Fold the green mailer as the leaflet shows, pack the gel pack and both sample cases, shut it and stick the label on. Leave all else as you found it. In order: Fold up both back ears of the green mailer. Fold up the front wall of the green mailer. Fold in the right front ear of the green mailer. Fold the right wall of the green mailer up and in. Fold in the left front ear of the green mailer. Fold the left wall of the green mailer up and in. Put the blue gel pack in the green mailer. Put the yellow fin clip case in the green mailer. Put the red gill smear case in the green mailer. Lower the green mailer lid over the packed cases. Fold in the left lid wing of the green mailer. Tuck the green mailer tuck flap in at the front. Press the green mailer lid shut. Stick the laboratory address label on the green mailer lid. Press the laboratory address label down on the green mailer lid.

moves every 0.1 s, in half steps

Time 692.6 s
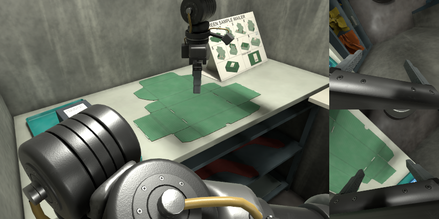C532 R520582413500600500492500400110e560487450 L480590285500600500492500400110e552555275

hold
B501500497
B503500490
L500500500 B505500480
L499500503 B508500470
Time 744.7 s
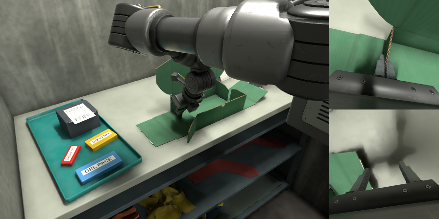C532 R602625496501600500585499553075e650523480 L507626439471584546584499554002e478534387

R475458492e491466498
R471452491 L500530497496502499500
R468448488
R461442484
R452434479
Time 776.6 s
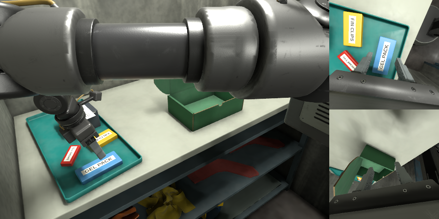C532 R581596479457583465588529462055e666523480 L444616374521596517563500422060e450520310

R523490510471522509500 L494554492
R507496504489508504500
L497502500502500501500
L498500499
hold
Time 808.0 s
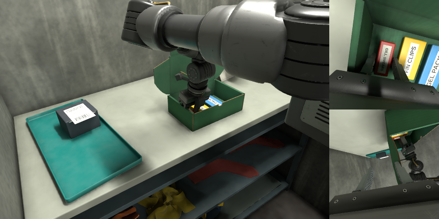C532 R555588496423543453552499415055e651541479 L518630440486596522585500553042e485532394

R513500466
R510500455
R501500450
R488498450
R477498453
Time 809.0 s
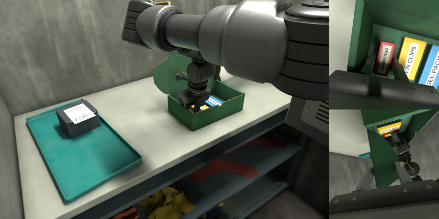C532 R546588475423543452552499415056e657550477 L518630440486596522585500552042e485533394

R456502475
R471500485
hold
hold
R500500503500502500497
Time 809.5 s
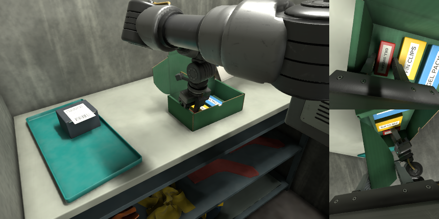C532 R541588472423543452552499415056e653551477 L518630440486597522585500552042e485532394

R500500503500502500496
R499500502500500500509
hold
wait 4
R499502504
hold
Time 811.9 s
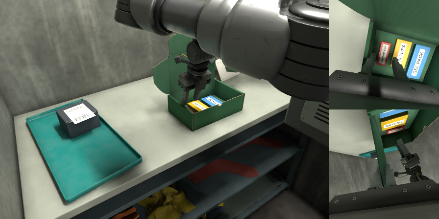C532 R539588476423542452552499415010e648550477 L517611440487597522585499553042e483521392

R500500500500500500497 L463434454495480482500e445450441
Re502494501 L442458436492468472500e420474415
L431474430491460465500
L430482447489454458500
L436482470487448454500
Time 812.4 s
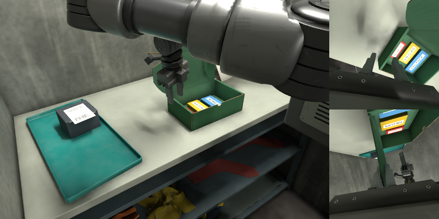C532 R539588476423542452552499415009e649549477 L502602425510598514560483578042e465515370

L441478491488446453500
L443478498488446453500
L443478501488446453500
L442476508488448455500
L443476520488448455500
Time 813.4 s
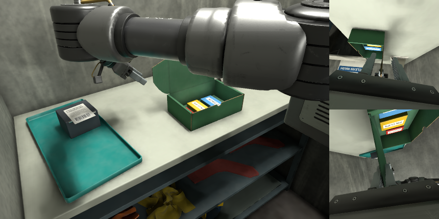C532 R539588476423542452552499415009e649549477 L474589444563569535457494590042e459527361

L508482582494470473500
L544492557496486489500
L543498530
hold
hold
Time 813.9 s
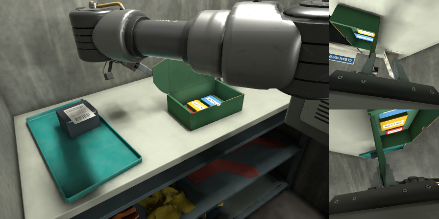C532 R539588476423542452552499415009e649549477 L480587454565565540448500585042e464530369

hold
hold
hold
R500498497
hold
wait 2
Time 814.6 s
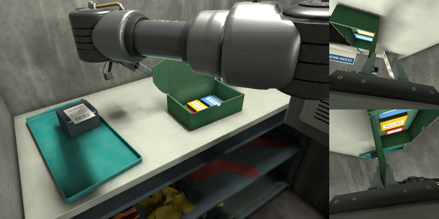C532 R539588476423542452552499415009e649549477 L480587454565565540448500585042e464530369

L517500486500502500460
L532500472500506500460
R501498498 L533500465500504500460
L529498467e477510451
L533498468501502498472
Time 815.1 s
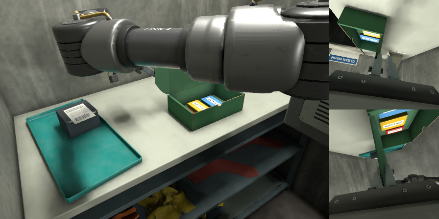C532 R539588475423542452553499415009e649549477 L486587447566565538450500586006e459533361

L538498469
L546500474
L554500481
L559500490
L559500499
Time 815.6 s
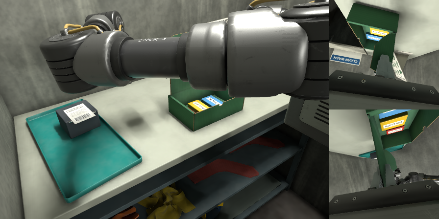C532 R539588476424543452553499415009e649549477 L499587442566564538450500587000e456537352

L550500504
R498500499502502501500 L539500504
R501500493509504505500 L527502500
R506500484518502510500 L521506491
R511502475527502515500 L519512482
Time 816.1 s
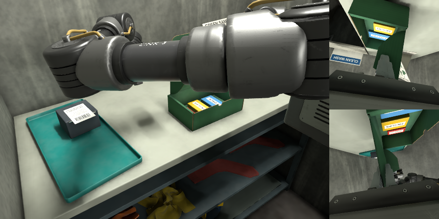C532 R540588474421543455553509415009e652550477 L507588442566564538450500587000e457540353

R512504471531502519500 L518518473
R515508468535502520500 L518524470
R515510468537500522500 L516530469
R516514469537500522500 L516534472
R515518471537500522500 L515536473
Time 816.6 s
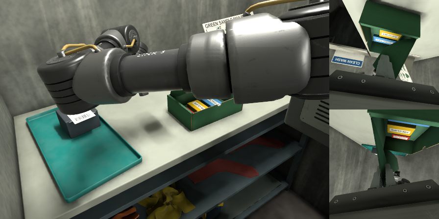C532 R544590466413539469547544424009e665557475 L511595434567564538450500587000e456545346

R515520471538500520500 L513536476
R514524472538500520500 L513538479
R512526474535500520500 L510538482
R511524478532500518500 L504532483
R506516487519500511500 L481496476
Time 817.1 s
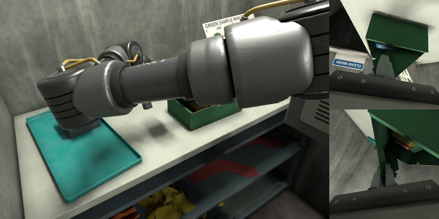C532 R548595460407531481536573442009e675566470 L513603429567564538451500587000e456550342

L462454467499500502500
L467418468496500507500
L487404475492500512500e485430493
R500504500 L503394487490500518500
L517392496487500521500
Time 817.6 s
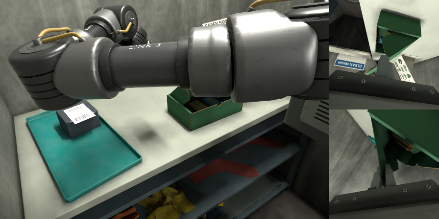C532 R548596460407531481536574443009e675567469 L508581423560572535450500587000e452536338

L542410510487500524500
L567434527486500525500
L585466542485502524500e542428619
L594488550486502522500e560424623
L599500554487500524500e575422624
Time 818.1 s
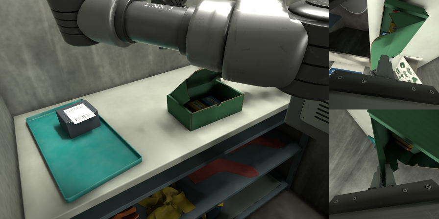C532 R548596460407530481536574443009e675567469 L528569432543587524451500587000e460518362

L597502553489500522500e586440620
L593508552491500516500e588458606
L588518548492500512500e588460587
L581528544e579478571
L574530540
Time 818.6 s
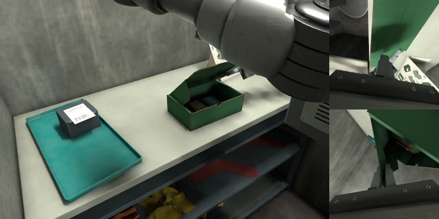C532 R548596460407530481536574443009e675567469 L551573444532593518450500587000e482506388

L547524525
hold
hold
hold
hold
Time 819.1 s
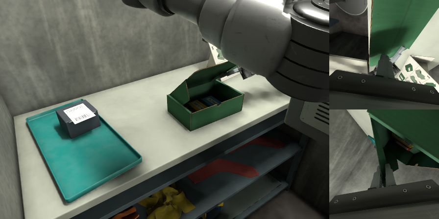C532 R548596460407530481536574443009e675567469 L555576446533593518450500587000e487508393

R500504500503500500500 L506506490
R501506498504500501500 L513514476
L514524472
L514528475502500501500
L510534479505498504500
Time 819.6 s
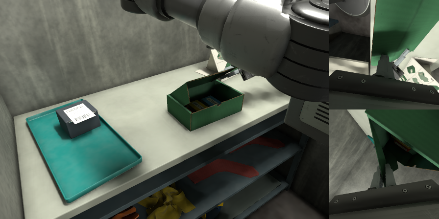C532 R548597459407531481536575444009e676567469 L557580442532593520450498587000e486511393

L509538484509496505500
L505540491513494509500
L500542497519490511500
R497492503500502503500 L497544503522488514500
R499492502502502504500 L495544506525488514500
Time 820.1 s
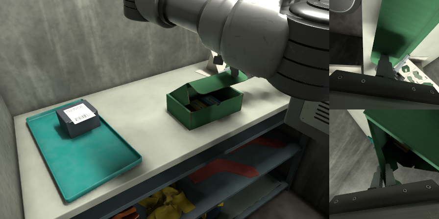C532 R548598459407531482536576446009e676567469 L558589441521590537445480581000e487516394

R501494498502500504500 L494540510527488515500
R500496497500500506500 L491538513527486515500
R501498496502500507500 L490534515522488514500e530512521
R502500494505500507500e505504497 L491532513519490511500e528516519
R504502493508500507500 L491532511515492510500
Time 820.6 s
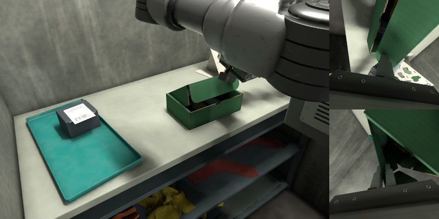C532 R548598459406529483533580450009e676569468 L556596444506582557441457568000e493519399

R505504491509500508500 L493532508509494508500
R505510488511500509500 L495530503
R505512488512500511500 L498530499
R506514487515498510500 L501530496
R506514487515498510500 L501528496
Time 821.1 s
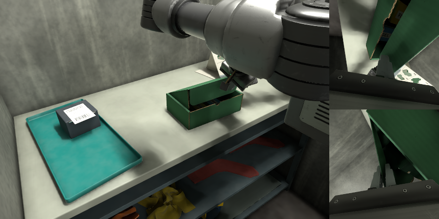C532 R549601458403523487526588461009e678572466 L557603444504581559441454566000e496525401

R505516488513498509500 L501526496
R505516488512498508500 L501524496
R505514488510498506500 L501520493
R505514491510498506500 L502516491
R505514491510498506500 L510504479e522482514
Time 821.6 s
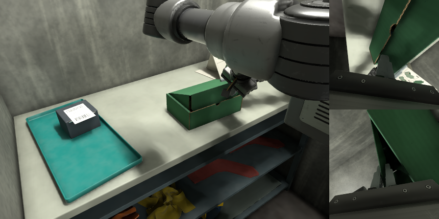C532 R550604456402517490519594471009e679576463 L558608441504581559441454566000e497530402

R505514491509498505500 L510488467499500502500e534450519
R505514491509498502500 L492464461490504502500e507426504
R505512494509498502500 L469452457479506503500
L446444464472506505500
R498506499 L436448473468506506500
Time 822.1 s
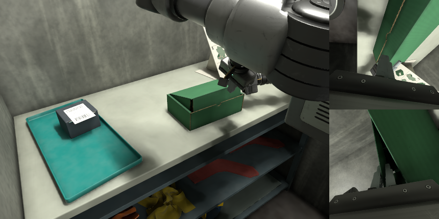C532 R551605455402515490517596477009e680578461 L551598432503588547445463575000e495514400

R498506499500500500500 L440466496467506511500
L447488518466504518500e502454491
L450502533466502521500e532452509
L453506536469502521500e539464516
L470504522480502511500
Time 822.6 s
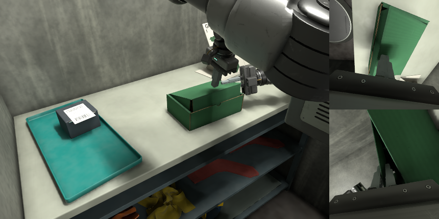C532 R550606455402514490516596477009e680579461 L539596436492597522451477584000e496502398

hold
L496500499499500502500
L498500499
hold
R502502501501500498516
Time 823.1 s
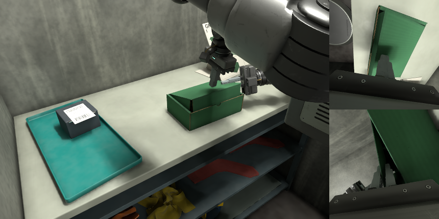C532 R550606455402514490516596477009e680579461 L538596437490598518452480585000e497502398

hold
hold
hold
hold
R498500499500500500497
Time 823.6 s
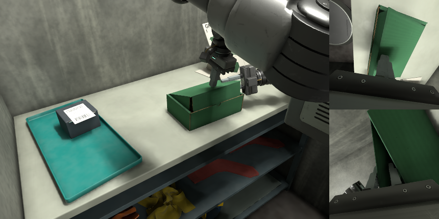C532 R551606455402515490517596478025e680579461 L538596437490598518452480585000e497502398

hold
R498500499500500500509
L500500500
hold
L497510500
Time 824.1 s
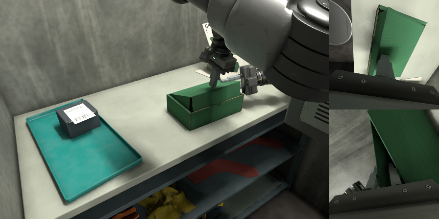C532 R551606455402515490517596478024e680579461 L538596437490598518452480585000e497502398

L494530500500502500500
R517498502 L494536500
R546492505 L497524500
R572488509 L499510502
R583486508 L500506500
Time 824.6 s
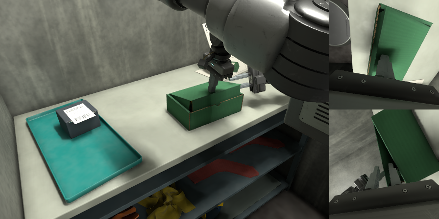C532 R561604456402515490517596478024e688576460 L537601437490598518452480585000e496506399

R576484513493506496500 L500514500
R563480525479514487500e559454496 L500526500
R545476534469522481500e543452503 L499532502
R527476539465526480500e526456510 L499530502
R518478540462528477500 L499526502
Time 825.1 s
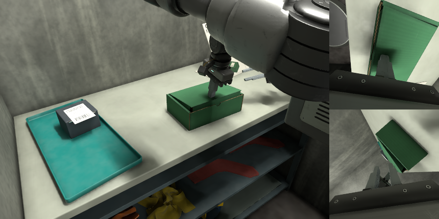C532 R574599464404527501524585454024e701565460 L537608437490598518452480586000e497511400

R514476542461530474500 L500522500
R516476540461530474500 L499520502
R515478537462528477500 L499520502
R515478537462528477500 L498518499
R515478537461528474500
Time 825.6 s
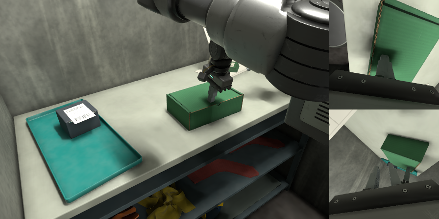C532 R578593474414550512523558422024e701554465 L537612437490598518452480585000e497515401

R517478536461528474500
R517476536461530474500
R513482527469524481500
R507490514484512488500
hold
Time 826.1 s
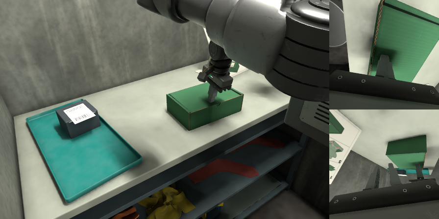C532 R581589481426566512515534407024e695543471 L537612437490598518452480585000e497515401

hold
hold
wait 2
L491468498503500503530
L478438494508498507500
L445438487513496509500e467444468
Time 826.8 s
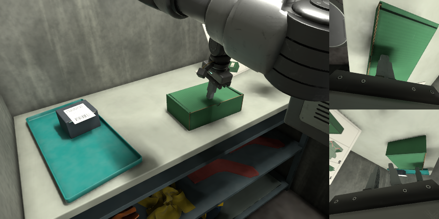C532 R581589481426566512515534407024e694543471 L535606437488597520452476585002e495510399

L413460478515496510500e443460453
L392476472516496512500e431474442
L387480471516496512500
L390484471516494512500
L393484473518494513500
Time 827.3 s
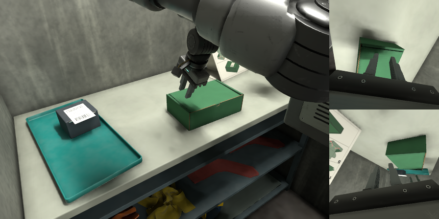C532 R581589481426566512516534407024e694543471 L509599430478592533452460578030e479504384

L393488470518494513500
L393492471516494512500e432506414
L393498471516494512500
L396500473518496513500
L400504474516496512500
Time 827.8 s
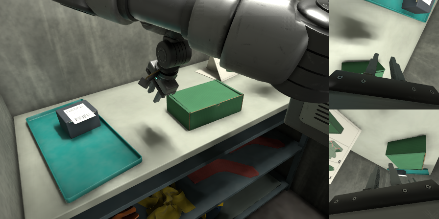C532 R581589480426566512515534407024e694543471 L482597422466582546454443568030e462507362

L399506473516496512500
L400508474518494510500e454542386
L403512474518494510500e464546383
L403514474516496512500e472548383
L406516474515496510500e482550386
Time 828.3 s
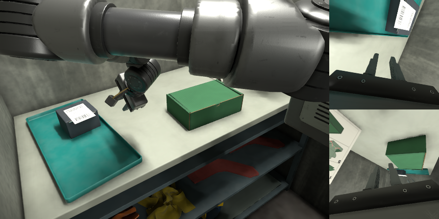C532 R581589480426566512515534407024e694543471 L456600415456571555458430557030e451519333

L408516475515496510500e489546397
L409516477518496510500e494542407
L410516475518496510500e504542419
L415516476515496510500e504540435
L445508487510498506500
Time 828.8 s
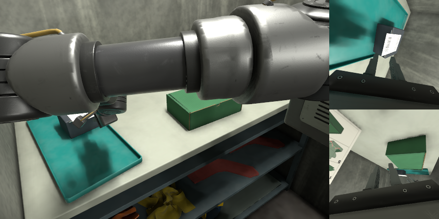C532 R581589480426566512515534407024e694543471 L432604408448559561462420546030e450530310

L479502497
hold
hold
hold
hold
